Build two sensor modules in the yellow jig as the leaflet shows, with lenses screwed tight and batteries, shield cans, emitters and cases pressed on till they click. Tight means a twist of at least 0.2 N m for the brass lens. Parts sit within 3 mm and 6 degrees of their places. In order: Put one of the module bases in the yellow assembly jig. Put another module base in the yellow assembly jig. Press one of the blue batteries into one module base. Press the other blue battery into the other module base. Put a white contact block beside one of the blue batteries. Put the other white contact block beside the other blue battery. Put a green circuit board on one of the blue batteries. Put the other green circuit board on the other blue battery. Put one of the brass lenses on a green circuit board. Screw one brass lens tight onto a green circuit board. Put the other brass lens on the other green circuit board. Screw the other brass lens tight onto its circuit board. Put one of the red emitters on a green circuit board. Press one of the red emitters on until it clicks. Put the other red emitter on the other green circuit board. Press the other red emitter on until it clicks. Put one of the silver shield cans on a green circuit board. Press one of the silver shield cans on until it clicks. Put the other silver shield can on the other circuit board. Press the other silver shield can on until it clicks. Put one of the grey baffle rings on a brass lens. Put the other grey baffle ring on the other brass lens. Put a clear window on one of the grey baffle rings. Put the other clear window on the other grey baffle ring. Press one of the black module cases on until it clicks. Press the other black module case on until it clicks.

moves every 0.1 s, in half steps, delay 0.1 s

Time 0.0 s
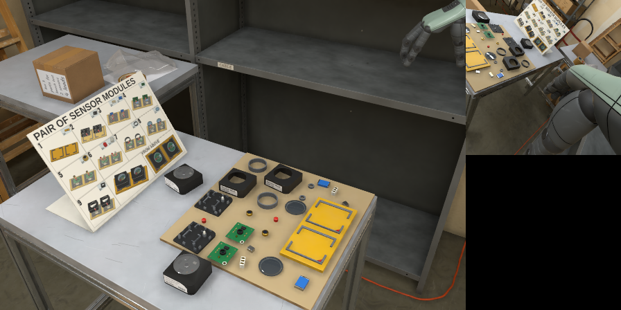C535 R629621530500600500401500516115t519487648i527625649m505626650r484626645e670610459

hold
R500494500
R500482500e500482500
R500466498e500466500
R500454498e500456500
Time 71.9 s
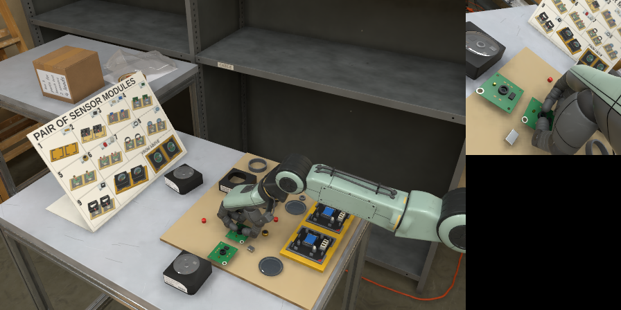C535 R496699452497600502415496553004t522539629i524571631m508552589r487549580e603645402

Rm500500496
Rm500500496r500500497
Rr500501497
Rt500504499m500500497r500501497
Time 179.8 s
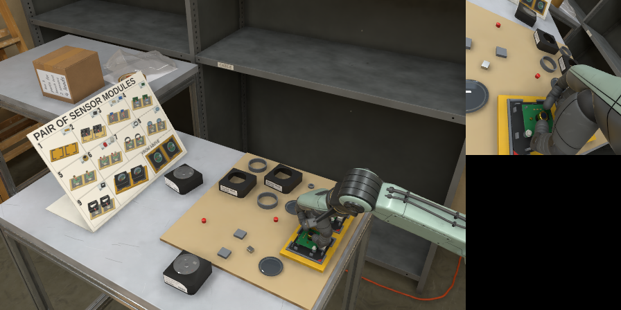C535 R539693441501600500457500590011t522535629i523577630m508553584r486550574e634652387

R499498502499442502500r500499504
R498500500499444502500m500500502
R496498501501444504500m500500501
R498498500500444502500
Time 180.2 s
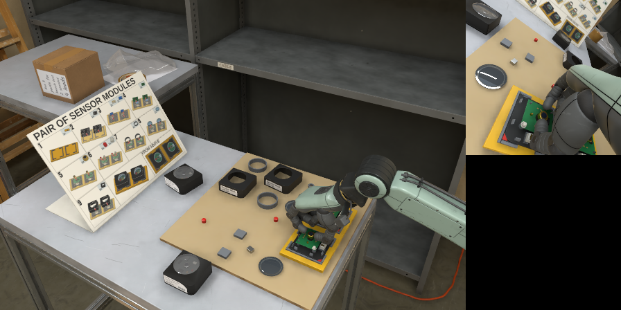C535 R539693441501600500422501562010t523536629i524577631m508552589r486549579e638652385

R499498502500444500500
R499498502499444502500
R498500500498442500500
R498502500500438500500
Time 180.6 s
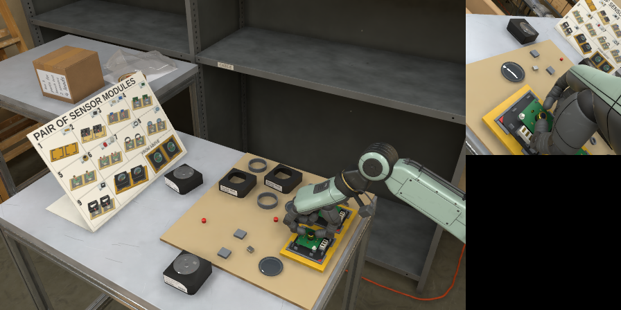C535 R538693441500600500403500523010t523536629i524577631m508552589r486549579e636652386

R498500500500436500500
R498500499498430499500
R498498499498424499500
R498498499500424500500
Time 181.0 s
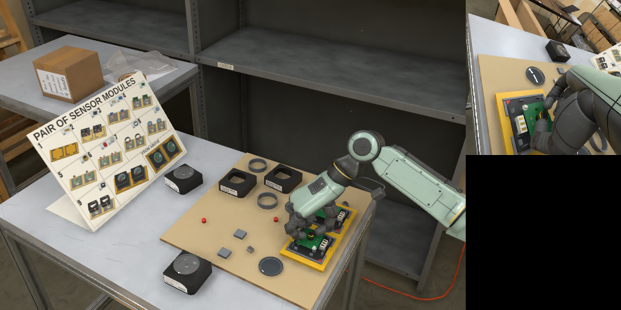C535 R538693441500600501407500464010t523536629i524577631m508552589r486549579e625650397

R498500499500428498500
R500500498498442499500
R500498500498460499500
R500498500500480498500
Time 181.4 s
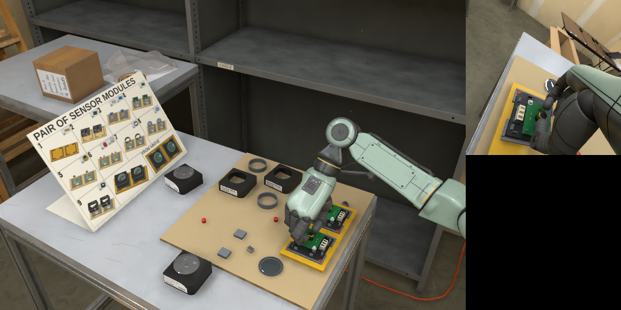C535 R537693441499600500429500430010t523536629i524577631m508552589r486549579e617648405

R500500500500494498500
R502500500
hold
R500500500t500501500i500498500
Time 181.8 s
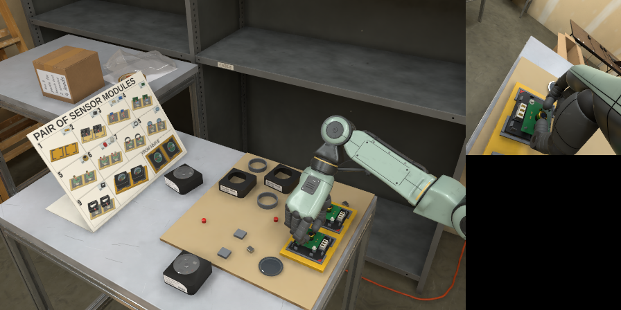C535 R538692441500600500433500426010t523536629i524577631m508552589r486549579e615647407

Rt500504500i501495500
R500500500500502500500
Ri500495500
Rt499502500i500495500
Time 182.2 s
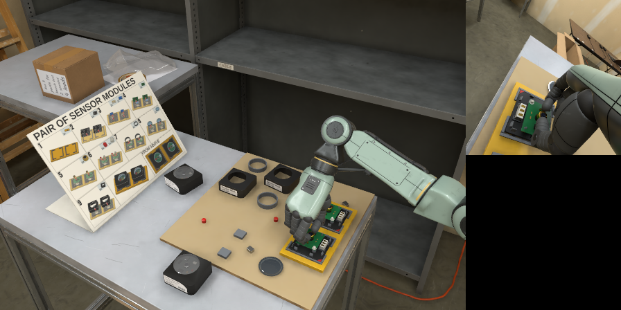C535 R538693441500600500433500426004t523539629i524572631m508552589r486549579e615647407

R500500500500502500500i500495500
Rt500498499i500499499
Rt501502498i501497497m500500499r500500499
R500502500500504500500i501497498m500500497r500500497
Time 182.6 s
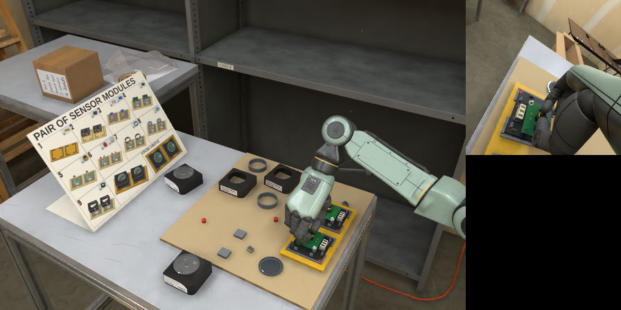C535 R538692441500600500432500427003t522539628i524569631m508552589r486549579e615647407

R500500500500518500500t500504499
R500500500500534500500m500500497r500501497
R502502500500554500500i500497499m500500497
R502502501500570500500t501504499i500496499
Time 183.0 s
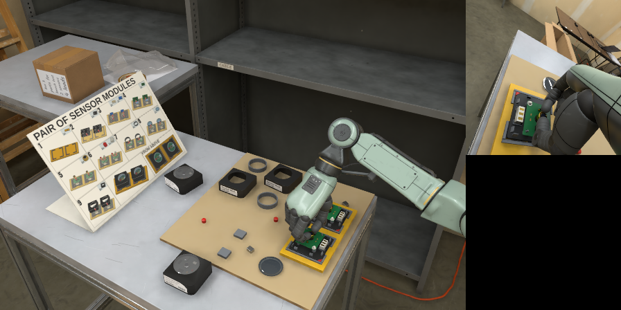C535 R537692441500600500419500441002t522540628i525569630m508552585r486549576e618648404

R502502501500578500500r500500499
R502502501502578500500
R504504499502572500500t502506498i501494498m500500498r500500498
R504504499502566501500
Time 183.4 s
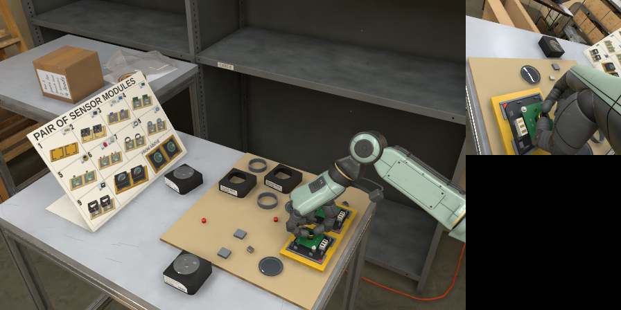C535 R538692442501600500400501495002t521540628i524569631m508552584r486549574e629651393

R504504499502562501500t502507498i501493497m500501497r500501498
R504504499500558500500t502508497r500501498
R503504497500558500500i502492496m500500498r500501498
R501506498502556500500
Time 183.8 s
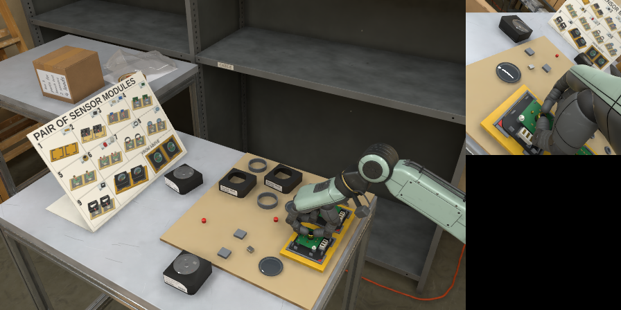C535 R538692442500600499409500541002t522540629i524569631m508553580r486550572e636652386

R501506498502556500500t502509496i502491495m500500498r500500498
R501506498500556500500
R501506498500558500500t502511495i501490494m500501498r500501498
R501506498500558498500
